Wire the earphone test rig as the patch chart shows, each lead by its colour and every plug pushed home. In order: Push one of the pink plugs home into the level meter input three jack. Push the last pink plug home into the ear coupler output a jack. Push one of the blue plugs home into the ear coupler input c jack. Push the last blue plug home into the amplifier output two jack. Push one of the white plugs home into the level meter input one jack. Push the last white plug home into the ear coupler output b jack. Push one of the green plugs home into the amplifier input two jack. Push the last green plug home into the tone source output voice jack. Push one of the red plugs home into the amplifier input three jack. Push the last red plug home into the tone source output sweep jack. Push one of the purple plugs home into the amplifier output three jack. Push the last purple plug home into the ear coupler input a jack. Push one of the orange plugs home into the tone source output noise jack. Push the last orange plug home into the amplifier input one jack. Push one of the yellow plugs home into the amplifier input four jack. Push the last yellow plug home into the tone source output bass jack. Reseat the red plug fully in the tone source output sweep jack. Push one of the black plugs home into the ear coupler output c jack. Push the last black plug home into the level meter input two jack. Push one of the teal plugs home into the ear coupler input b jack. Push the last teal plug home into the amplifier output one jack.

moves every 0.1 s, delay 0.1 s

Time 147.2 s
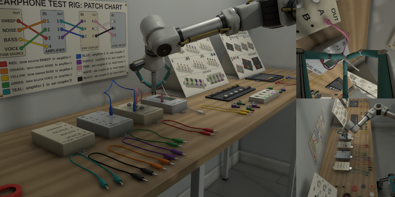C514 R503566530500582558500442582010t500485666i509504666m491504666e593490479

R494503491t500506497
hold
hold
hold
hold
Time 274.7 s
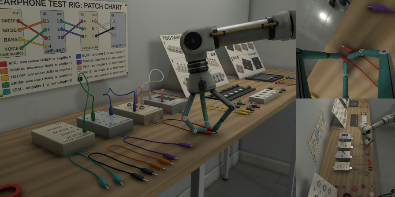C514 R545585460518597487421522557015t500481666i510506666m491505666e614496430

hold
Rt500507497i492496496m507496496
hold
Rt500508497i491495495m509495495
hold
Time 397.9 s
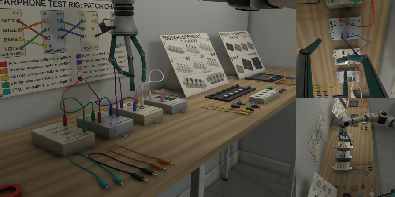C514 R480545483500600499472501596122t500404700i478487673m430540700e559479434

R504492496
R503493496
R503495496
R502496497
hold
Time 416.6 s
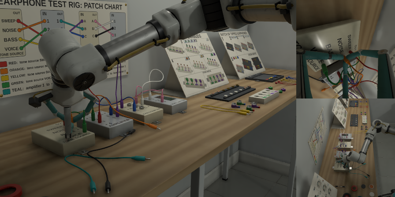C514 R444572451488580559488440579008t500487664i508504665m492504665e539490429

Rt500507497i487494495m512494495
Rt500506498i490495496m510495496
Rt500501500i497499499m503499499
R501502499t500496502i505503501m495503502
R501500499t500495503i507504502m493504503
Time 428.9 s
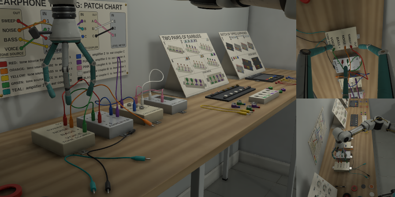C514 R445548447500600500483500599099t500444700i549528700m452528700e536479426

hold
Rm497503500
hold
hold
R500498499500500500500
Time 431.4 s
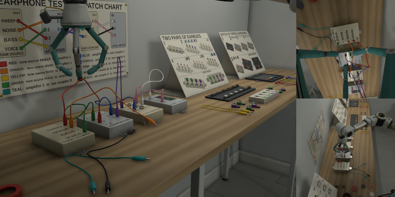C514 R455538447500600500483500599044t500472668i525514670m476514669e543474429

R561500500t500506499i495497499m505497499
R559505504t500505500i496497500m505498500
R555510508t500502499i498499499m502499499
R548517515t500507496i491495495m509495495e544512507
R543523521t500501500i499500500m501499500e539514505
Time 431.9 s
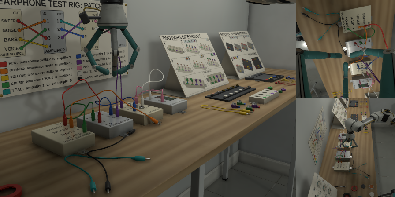C514 R477540449499600501483499599024t500482667i517510667m484509667e567475435

R538528527t500505498i495497498m506497498e534514503
R535531530t500497503i503502503m497502503
R534533531
R532534531m496502502
R528535529t500499500
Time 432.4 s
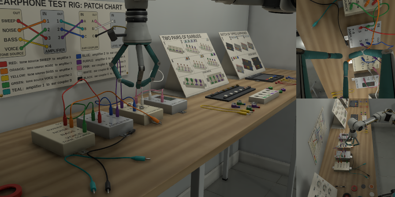C514 R493553462500600500483500599022t500482668i515509667m485509667e582482436

R524533526
R517531521
R512527516
R506521511
R503515506
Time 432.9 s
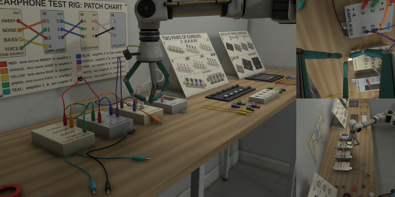C514 R500565470500600500483500599023t500482667i516509667m485509667e586487436

hold
hold
R500500499
hold
hold
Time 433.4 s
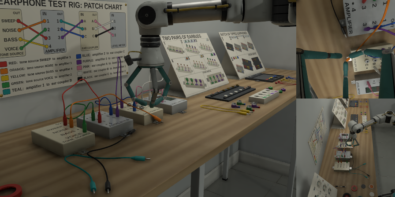C514 R500568472500600500483500599023t500482667i516509667m485509667e586489437

hold
hold
hold
hold
hold
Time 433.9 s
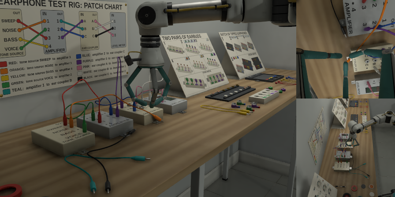C514 R500568472500600500483500599023t500482667i516509667m485509667e586489437

hold
hold
hold
hold
hold
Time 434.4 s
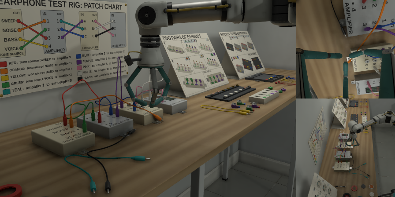C514 R500568472500600500483500599023t500482667i516509667m485509667e586489436

hold
hold
hold
hold
hold
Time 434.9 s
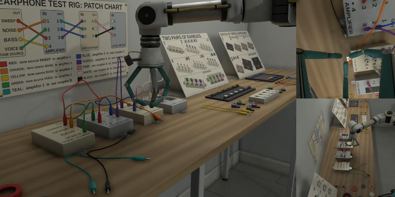C514 R500568472500600500483500599023t500482667i516509667m485509667e586489436

hold
hold
hold
hold
hold
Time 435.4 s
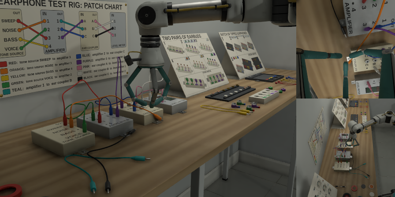C514 R500568472500600500483500599023t500482667i516509667m485509667e586489436

hold
hold
hold
hold
hold
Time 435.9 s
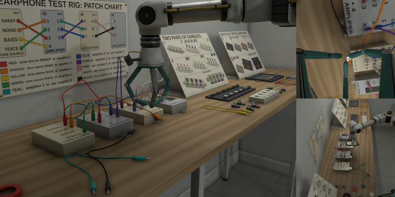C514 R500568472500600500483500599023t500482667i516509667m485509667e586489436

hold
R498499500500500502500
R495499502499499504500
R490500505498498507500
R486500507498497510500e500502501
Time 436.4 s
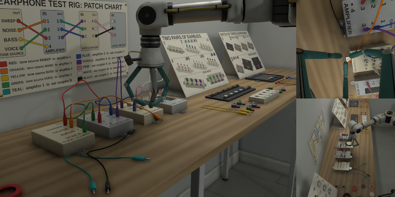C514 R499568472497600499482500598023t500482667i516509667m485509667e586489437

R483501509498497511500
R483503509498497511500
R486506507498497509500
R490509504499498506500
R494511502
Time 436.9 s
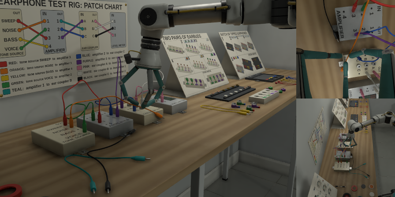C514 R492570475484599496478501598023t500482667i516509667m485509667e586490437

R496511501
R497509500
R498507499
hold
hold
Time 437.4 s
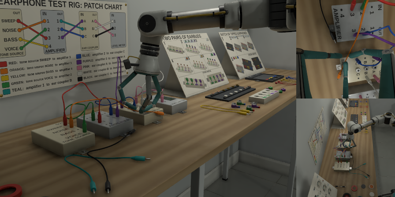C514 R491574476483599496478500597023t500482667i516509667m485509667e585492437

hold
hold
Rt500504500i496498500m504498500
Rt500505500
Rt500505500i496497500m504497500
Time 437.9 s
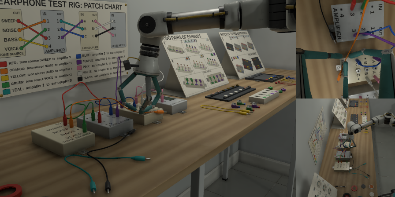C514 R491574476483598496478500597016t500486667i513508667m488507667e585492437

Rt500505500i496497500m504497500
Rt500505500i496497500m504498500
Rt500505500i496498500m504498500
Rt500505500i496498500m504498500
Rt500505500i496498500m504498500
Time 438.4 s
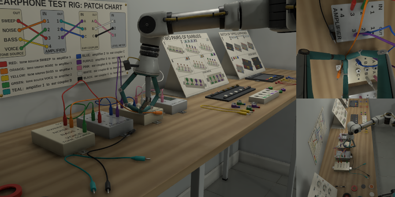C514 R491574476483598496478500597003t500493667i507504667m493504667e585492437

Rt500505500i496498500m504498500
Rt500505500i495497500m504497500
Rt500506499i495497499m505497499
Ri494496499m505496499
Ri494496498m506496498
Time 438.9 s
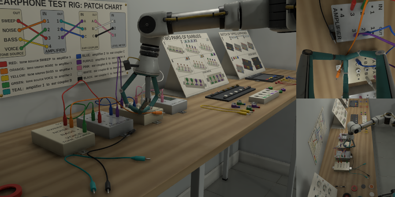C514 R491574476483598496478500597000t500496670i505504670m495504670e585492437

Ri493496498
Rt500506496i495497495m505496495
Rt500508495i492495494m508495494
hold
hold
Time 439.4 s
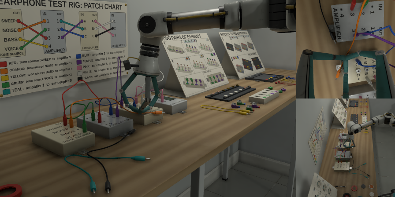C514 R491574476483598496478500597000t500497669i505504670m495504669e585492437

R499498500
R498497501t500502496i497497495m503497496
Rt500491498i506503497m493503498
Rt500482499i515508499m485508499
Rt500481500i515509500m485509500
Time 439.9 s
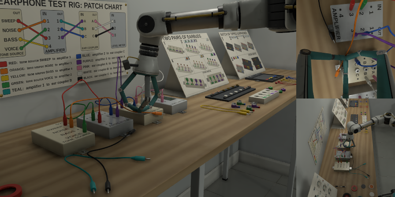C514 R490574477483598496478500597013t500487667i511506667m489507667e584492437

hold
Rt500496500m496502500
Ri501500500
hold
hold
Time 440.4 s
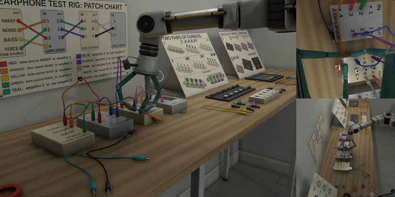C514 R490574477483598496478500597036t500475668i521512667m479512667e584492437

hold
hold
hold
hold
R499499497
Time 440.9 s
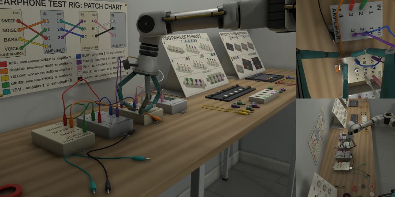C514 R490574477483598496478500597036t500475668i521512667m479512667e584492437

R498499495
R496500492
R495500489
R495500487
R495500487
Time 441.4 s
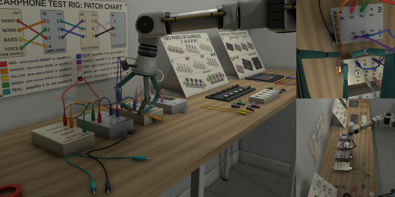C514 R489575475483598496478500598036t500475668i521512667m479512667e584492437

R496500489
R496500491
hold
hold
hold
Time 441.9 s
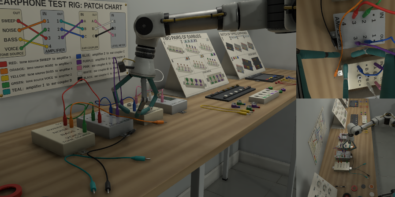C514 R487575471483598496478500597036t500475668i521512667m479512667e584492437

hold
Rt500505500i496498500m504497500
hold
Rt500505500i496498500m504498500
Rt500505500i496498500m504498500
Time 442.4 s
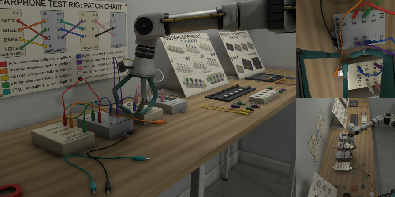C514 R487575471483598496478500597027t500480668i518510667m482510667e584492437

Rt500505500i496497500m504498500
Rt500505500i496497500m504498500
Rt500505500i496497500m504498500
Rt500505500i496498500m504498500
Rt500505500i496498500m504498500
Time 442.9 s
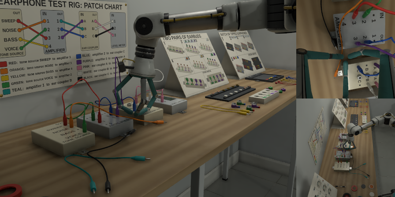C514 R487575471483598496478500597013t500488668i512506667m488507667e584493437

Rt500505500i496498500m504498500
Rt500505500i496498500m504497500
Rt500505500i496498500m504497500
Rt500505500i496498500m504497500
Rt500506500i496497500m504497500
Rt500506499i495497499m505497499
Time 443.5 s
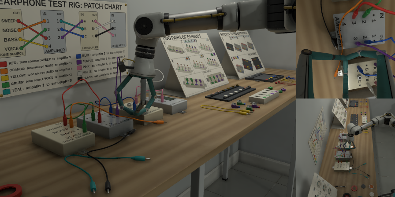C514 R487575471483598496478500597000t500496669i506504668m494504668e584492437

Ri495496499m505497499
Ri494496498m506496498
hold
Ri493495497m507495497
Rt500506496i495496496m505496496
Rt500507495i494495495m507496495
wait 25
R501497498500500499500
R501494498501500497500
R503490497502500494500
R505487496503500491500
R511484495503500489500e488489500
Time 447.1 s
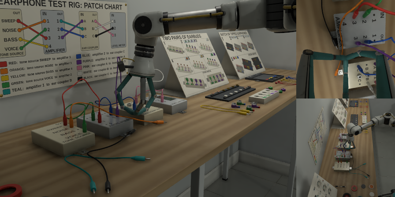C514 R488574471486599497478500597000t500497669i505504670m495503669e583492437

R517483493502500489500e493489500
R525484492502500491500e507490499
R532486491501500494500
R537488492
R539490492
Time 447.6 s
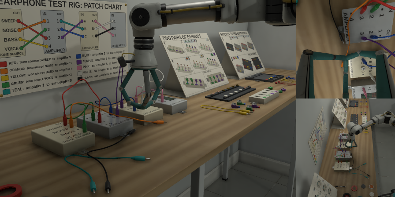C514 R497568469498600500478500597000t500497669i505504670m495503669e586488437

R537491492500500499500
R532492493t500502497i496497497m504497497
R524493494
R517495495t500502497m504498497
Rt500504497i495497497m505498497
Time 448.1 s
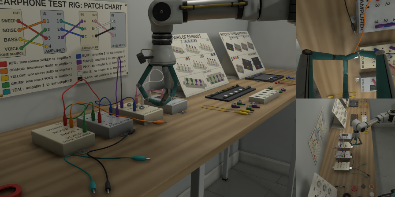C514 R509566467499600500478500597000t500496669i505503669m495503669e596488435

Rt500504497
R502498498
hold
hold
Rt500503497
Rt500503498i499499501
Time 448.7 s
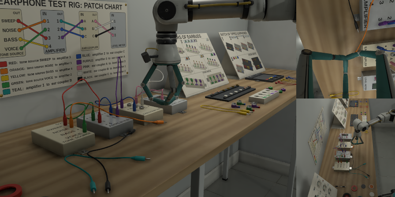C514 R512565467500600500478500597000t500495668i506504670m495503668e599488435

Rt500504498
Ri504502502
Ri504502502m505497497
Rt500504498m505496497
Ri504502502
Ri504502502
hold
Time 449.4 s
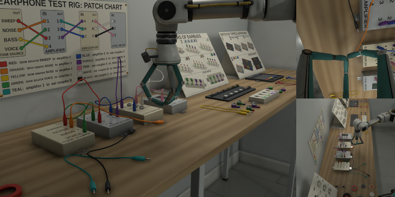C514 R512565467500600500478500597002t500497668i511506672m496504668e599488435

Ri504502502
Ri504502502
Ri504502502
Ri504502502
hold
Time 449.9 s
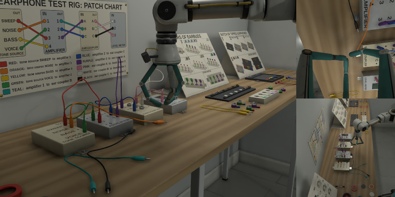C514 R512565467500600500478500597006t500497668i517509676m496504668e599488435

Ri502502501
Ri501501501
Ri506504506
hold
Ri506503506
Ri506503505
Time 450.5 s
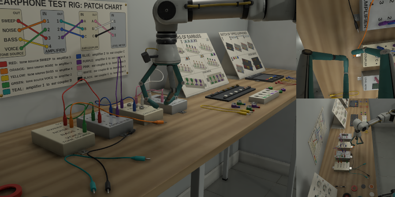C514 R512565467500600500478500597012t500497668i524514682m496504668e599488435

Ri506504505
Ri506504505
Ri507504505
Ri507504504
Ri507504504
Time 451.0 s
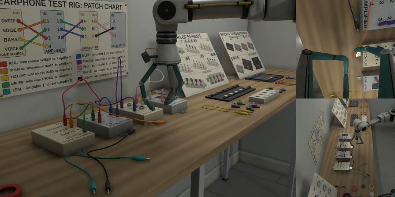C514 R512565467500600500478500597020t500497668i535520691m496504668e599488435

Ri502501504
Ri511506503
Ri508505503
Ri509505503
Ri506504503
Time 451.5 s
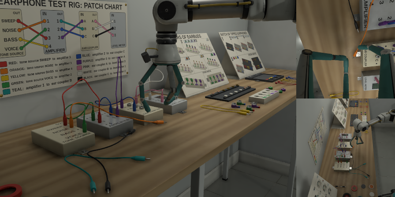C514 R512565467500600500478500597030t500497668i548528697m496504668e599488435

Ri507504502
Ri508504502
Ri508504502
Ri508504501
Ri508505501
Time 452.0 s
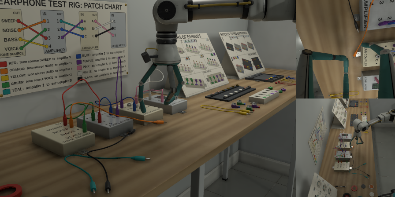C514 R512565467500600500478500597039t500497668i560534700m496504668e599488435

Ri508505500
Ri508505500
Ri508505500
Ri508504500
Ri508504499
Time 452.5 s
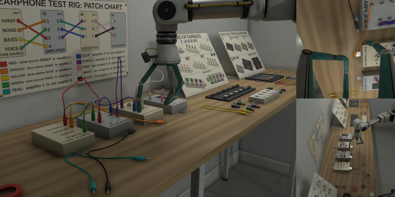C514 R512565467500600500478500597051t500497668i575543701m496504668e599488435

Ri508505499
R500500499i506504499
R499502499
R499507499
R498512499
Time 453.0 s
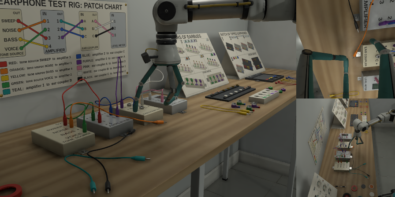C514 R512566467500600500478500597057t500497668i583548700m496504668e598488435

R499518499
R499521499
R501522498
R504520496e501503500
R509515492501500500500e509502498
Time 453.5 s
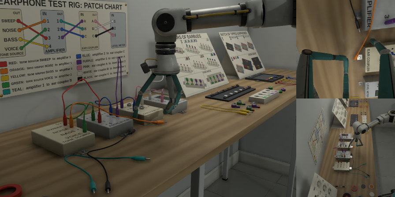C514 R511573467500600500478500597057t500497668i583548700m496504668e598491435

R514509488
R518503486
R521500484
R522499484
R523499485
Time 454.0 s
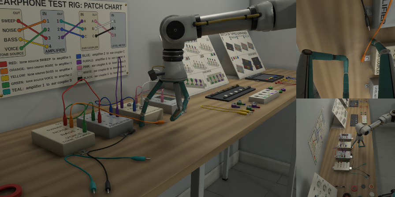C514 R517577463500600501478499598057t500497668i583548700m496504668e603491434

R523499485
R523499484
R520498482
R518498480
R515498478
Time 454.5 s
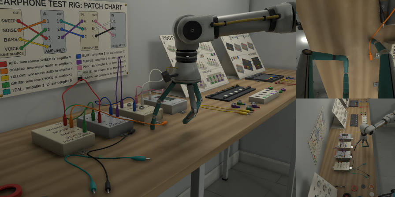C514 R526577457500600501478499597057t500497668i584548700m496504668e613492430

R514499476
R512499476
R510499476
R507499477
R505499478
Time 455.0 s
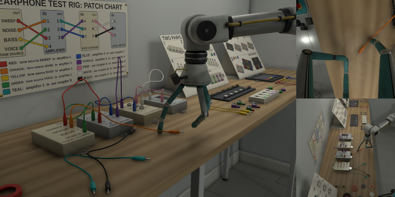C514 R531577447500600501478499598058t500497668i584548700m496504668e621494427

R504499478
R503498479
R503496481
R503494485
R503489492
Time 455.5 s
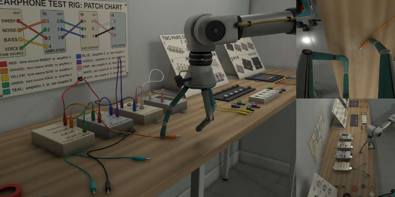C514 R532577440500600501478499598058t500497668i584548700m496504668e623494426

R502484498
R501479501
R501477501
R501478500
R500482499
